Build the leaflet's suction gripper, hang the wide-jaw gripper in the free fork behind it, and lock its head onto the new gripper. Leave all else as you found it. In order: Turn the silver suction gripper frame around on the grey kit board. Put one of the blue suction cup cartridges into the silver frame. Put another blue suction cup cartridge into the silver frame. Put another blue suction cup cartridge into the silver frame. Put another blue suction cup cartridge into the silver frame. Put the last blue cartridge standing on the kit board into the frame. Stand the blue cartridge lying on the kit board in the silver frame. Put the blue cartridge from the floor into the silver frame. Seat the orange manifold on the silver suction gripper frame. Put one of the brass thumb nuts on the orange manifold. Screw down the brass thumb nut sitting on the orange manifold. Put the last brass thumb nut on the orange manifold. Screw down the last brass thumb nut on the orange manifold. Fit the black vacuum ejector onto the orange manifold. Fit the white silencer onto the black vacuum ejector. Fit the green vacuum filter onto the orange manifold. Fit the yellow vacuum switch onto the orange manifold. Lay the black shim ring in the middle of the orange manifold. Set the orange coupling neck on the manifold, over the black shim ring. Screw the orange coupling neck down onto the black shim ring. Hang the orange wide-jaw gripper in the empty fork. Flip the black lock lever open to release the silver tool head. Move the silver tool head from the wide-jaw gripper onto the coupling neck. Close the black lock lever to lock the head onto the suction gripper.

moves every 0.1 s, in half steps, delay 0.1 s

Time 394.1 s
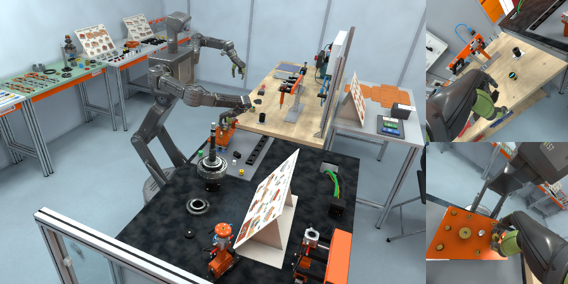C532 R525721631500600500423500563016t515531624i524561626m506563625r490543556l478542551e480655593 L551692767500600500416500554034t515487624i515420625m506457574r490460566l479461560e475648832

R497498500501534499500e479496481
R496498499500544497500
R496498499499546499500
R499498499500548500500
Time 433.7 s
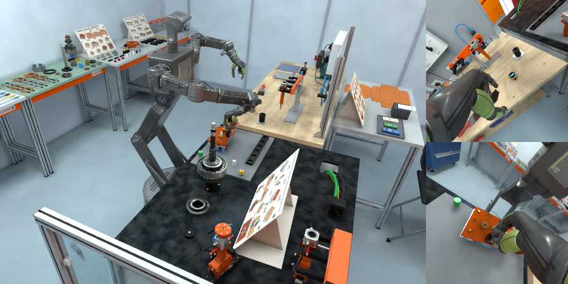C532 R530712616499600496413501550000t515541623i523556625m506552622r490540560l479540554e483651596 L551692767500600500416500554034t515487624i515420625m506457574r490460566l479461560e475648832

R508500417500570497500t500487501r500500502
R508506417500572497500t500492501m500508502r500500502l501499503
R507508418500572497500r500500502l500500502
R507512418500572497500r500500502
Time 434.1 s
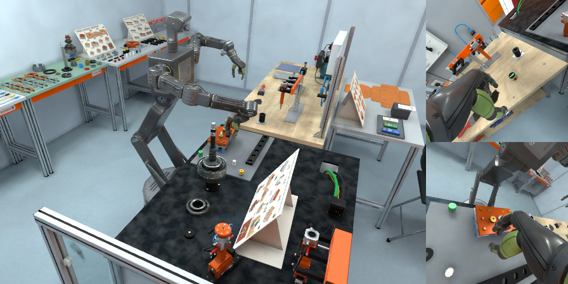C532 R532713598498600498450501587028t515525624i524569626m506568625r490540563l479539558e477653591 L551692766500600500416500554034t515487624i515420625m506457574r490460566l479461560e475648832

R507520421500570497500r500500502l500500501e480516486
R507528424499570496500e480514483
R505536431497570497500r500501501
R505544442497564497500
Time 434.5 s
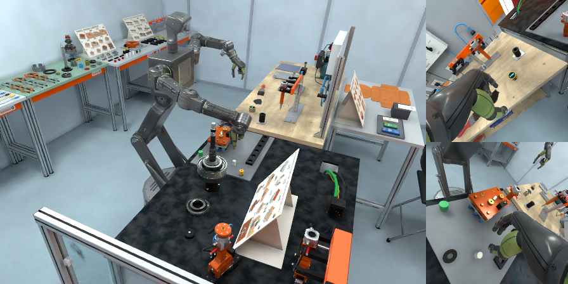C532 R534716583498600500495500600030t515524625i524569626m506569625r490540565l479539559e473657587 L551692767500600500416500554034t515487624i515420625m506457574r490460566l479461560e475648832

R502544465500546497500
R500538486500526497500
R499522499499512499500
hold
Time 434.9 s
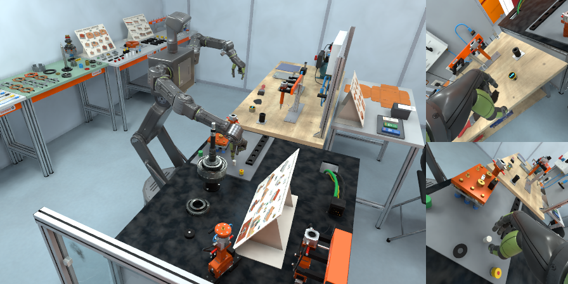C532 R535726572499600500537500593030t515524625i524569626m506569625r491540566l479539559e468662584 L551692766500600500416500554034t515487624i515420625m506457574r490460566l479461560e475648832

hold
hold
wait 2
R499498501
hold
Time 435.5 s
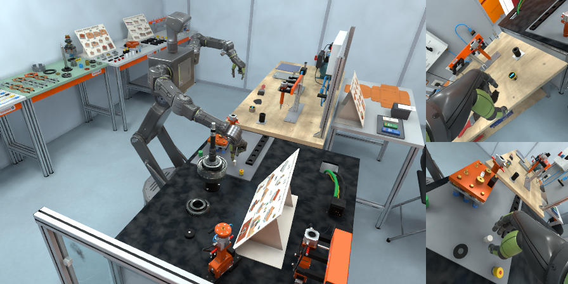C532 R535727573499600499538501592030t515524625i524569626m506569625r491540566l479539559e467662584 L551692766500600500416500554034t515487624i515420625m506457574r490460566l479461560e475648832

hold
R499498501
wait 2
R499512504501498499500
R501526507t500502500i500499500m500499500
R501532504t500507499i499497499m500497499r500500499l500501499
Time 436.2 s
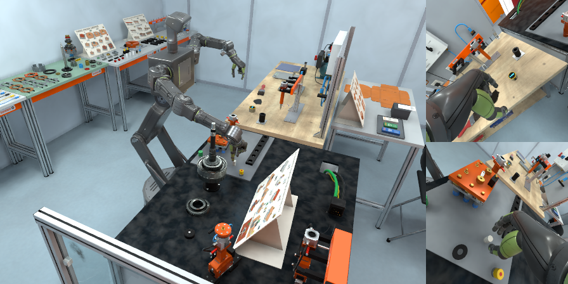C532 R536729573500600500537500593030t515524625i524569626m506569625r491540566l479539559e467663584 L551692767500600500416500554034t515487624i515420625m506457574r490460566l479461560e475648832

R500532500t500501500i500499500m500499500r499500500l500501500
R499526501
R497520500t500498500r500500501l500500501
R497508500
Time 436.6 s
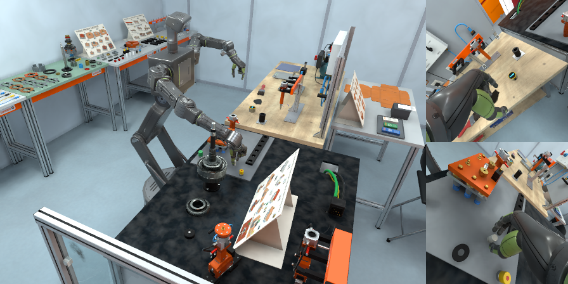C532 R536736574500600500538500593027t515526624i524568625m506568625r490540565l478540559e470667587 L551692767500600500416500554034t515487624i515420625m506457574r490460566l479461560e475648832

hold
hold
Rt500504500i500494500m500495500
hold
Rt500504500i500494500m500495500
